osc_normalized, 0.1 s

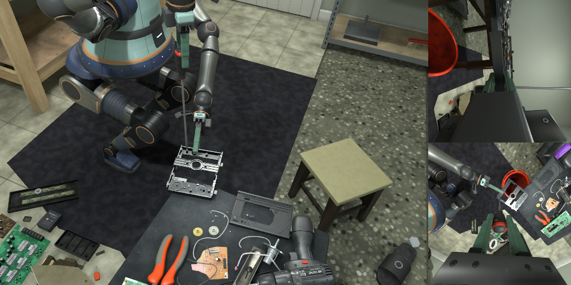R 412 -329 372, 0 0 -100, 66 -75 0, 30. L 442 -316 13, 31 -94 -16, 3 -15 99, 20. Camera 766 -1006 865, -24 64 -73, 92 39 4

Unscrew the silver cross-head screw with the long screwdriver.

[0.005, -0.005, -0.001, 0.000, 0.001, 0.286, 0.49, 0.000, 0.000, 0.000, 0.000, 0.000, 0.000, 0.99]
